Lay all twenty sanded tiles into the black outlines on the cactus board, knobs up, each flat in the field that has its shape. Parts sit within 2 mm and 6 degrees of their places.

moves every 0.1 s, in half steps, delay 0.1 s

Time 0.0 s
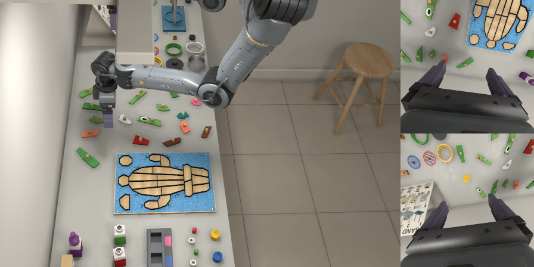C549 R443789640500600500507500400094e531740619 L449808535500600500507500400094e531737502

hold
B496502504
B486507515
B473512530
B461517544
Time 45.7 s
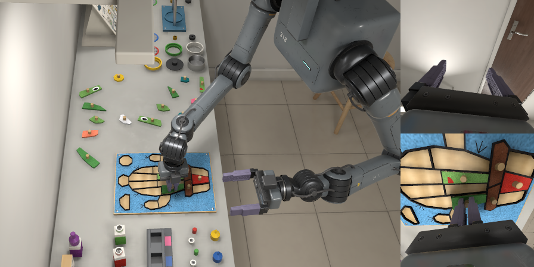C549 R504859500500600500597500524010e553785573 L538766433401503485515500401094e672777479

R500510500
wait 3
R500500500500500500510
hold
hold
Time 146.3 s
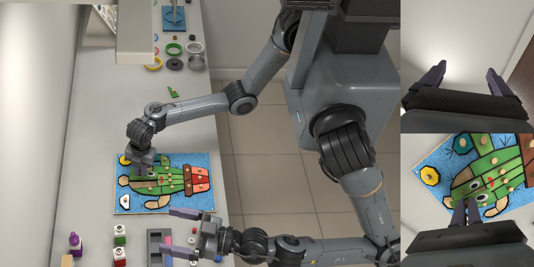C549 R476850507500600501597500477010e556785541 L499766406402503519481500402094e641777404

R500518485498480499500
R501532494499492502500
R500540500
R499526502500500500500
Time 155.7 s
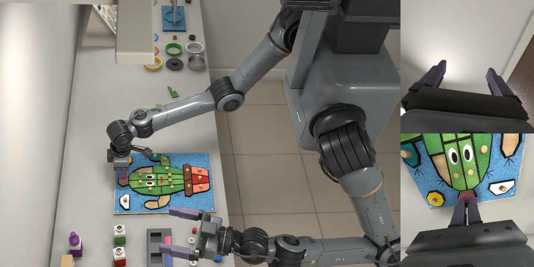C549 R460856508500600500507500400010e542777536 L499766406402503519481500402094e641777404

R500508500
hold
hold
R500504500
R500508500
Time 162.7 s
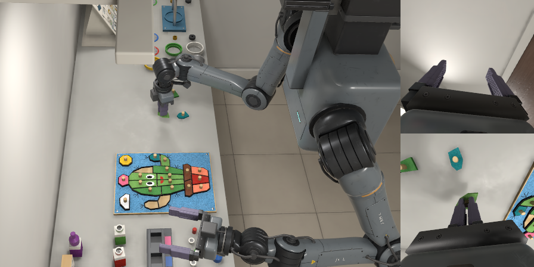C549 R492850574500600501530501405010e577790550 L499766406402503519481500402094e641777404

R505500387498548499500
R505500387500548500500
R507502388500548500500
R507502388499550502500
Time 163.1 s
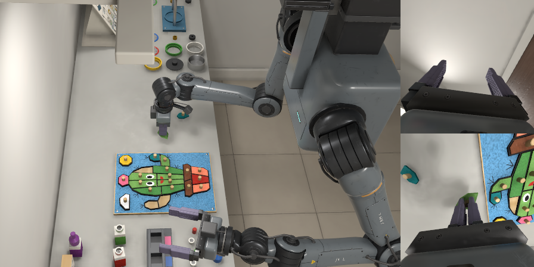C549 R494850549500600501494501400010e583791546 L499766406402503519481500402094e641777404

R505500387499550502500
R505500387500548500500
R505500387498548499500
R505500387498548499500
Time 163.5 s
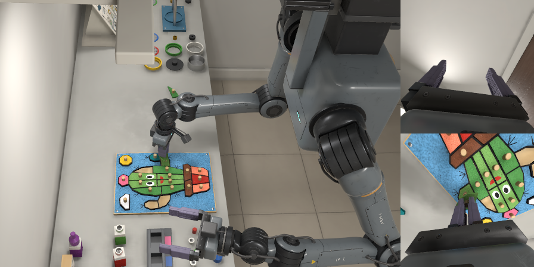C549 R495850524500600501457501410010e582791545 L499766406402503519481500402094e641777404

R507500388500548500500
R506500391500548500500
R505504402499544502500
R505508417499536502500
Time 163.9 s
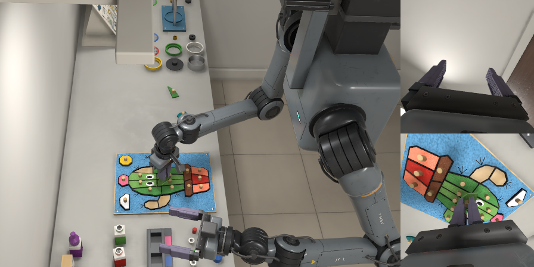C549 R496850500500600500428501431010e576790540 L499766406402503519481500402094e641777404

R504512445500524500500
R500516470498512499500
R500530489498506499500
R502538496
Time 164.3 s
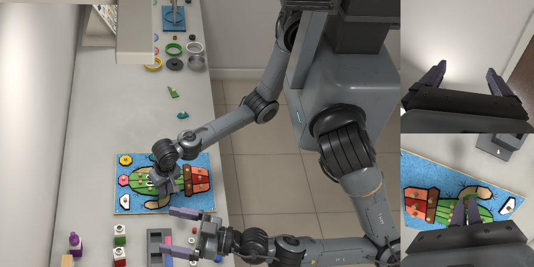C549 R497853489500600500418500443010e573789536 L499766406402503519481500402094e641777404

R500526500
hold
hold
R500500500
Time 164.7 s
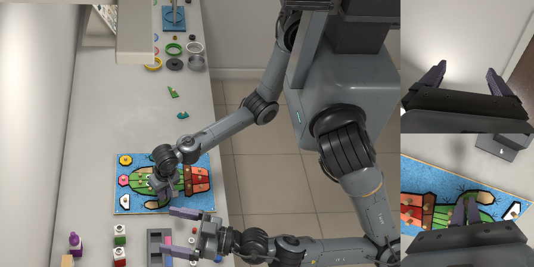C549 R497858489500600500417500444010e573789536 L499766406402503519481500402094e641777404

hold
R500504500500498500500
R500508500
R500508500
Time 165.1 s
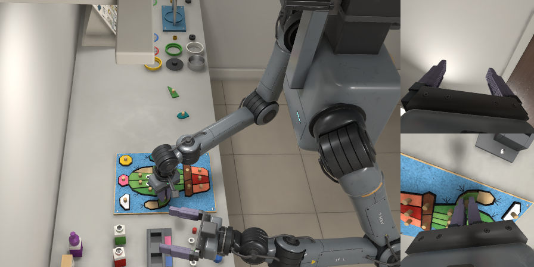C549 R497859489500600500418500443010e573789536 L499766406402503519481500402094e641777404

R500508500
R500508500
R500508500
R500506500
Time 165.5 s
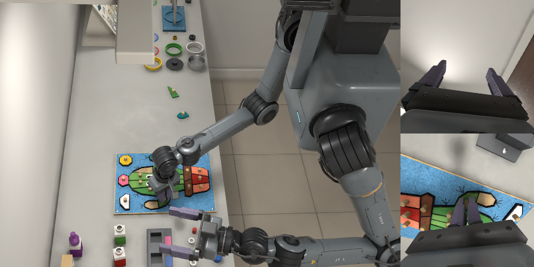C549 R497860489500600500418500443010e573789535 L499766406402503519481500402094e641777404

hold
hold
R500500500500500500510
hold
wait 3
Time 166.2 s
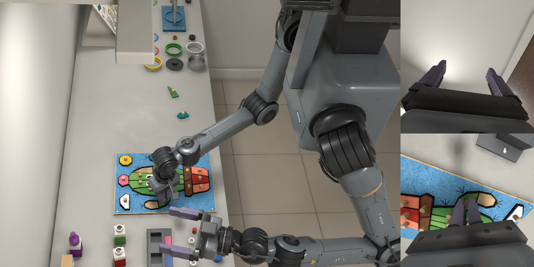C549 R497861489500600500418500443018e573789535 L499766406402503519481500402094e641777404

hold
R500496500
R500476500
R500456504
R500458515500498500500
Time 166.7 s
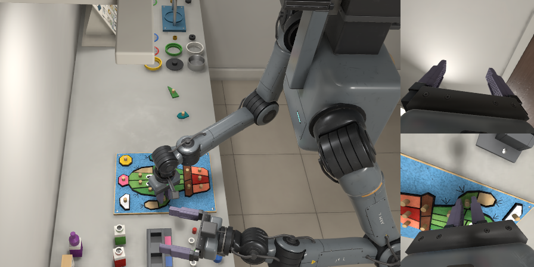C549 R497857489500600500418500443020e574789536 L499766406402503519481500402094e641777404

R502472531500496500500
R502482555500494500500
R502488581500492500500
R504494602500488500500
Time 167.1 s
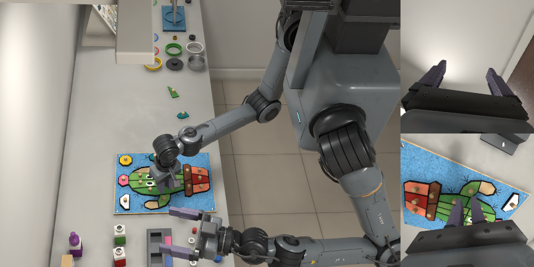C549 R497851498500600500420500440020e578791542 L499766406402503519481500402094e641777404

R505500613500486500500
R503502619502488501500
R501500618502488501500
R503500619501488498500
